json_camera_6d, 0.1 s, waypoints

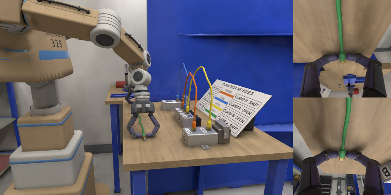R -9 157 719, 5 99 -10, 99 -4 12, 16, tips 0 -17 129, 0 15 129. L -69 40 1190, -3 83 56, -99 3 -11, 15, tips 0 16 129, 0 -15 130. Base. Camera 1063, -1 -97 -24
{"right": {"position": [-0.009, 0.157, 0.719], "rotation": [-0.119, 0.104, 0.987, 0.992, -0.037, 0.124], "gripper": 0.016, "thumb": [0.000, -0.017, 0.129], "index": [0.000, 0.015, 0.129]}, "left": {"position": [-0.069, 0.040, 1.190], "rotation": [0.106, 0.555, -0.825, -0.994, 0.033, -0.106], "gripper": 0.015, "thumb": [0.000, 0.016, 0.129], "index": [0.000, -0.015, 0.130]}, "base": [0.000, 0.000, 0.000]}

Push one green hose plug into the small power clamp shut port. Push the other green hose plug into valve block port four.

{"right": {"position": [-0.010, 0.159, 0.720], "rotation": [-0.111, 0.112, 0.987, 0.993, -0.034, 0.116], "gripper": 0.009, "thumb": [0.000, -0.013, 0.130], "index": [0.000, 0.012, 0.131]}, "left": {"position": [-0.069, 0.042, 1.190], "rotation": [0.106, 0.555, -0.825, -0.994, 0.033, -0.106], "gripper": 0.009, "thumb": [0.000, 0.012, 0.130], "index": [0.000, -0.012, 0.131]}, "base": [0.000, 0.000, 0.000]}
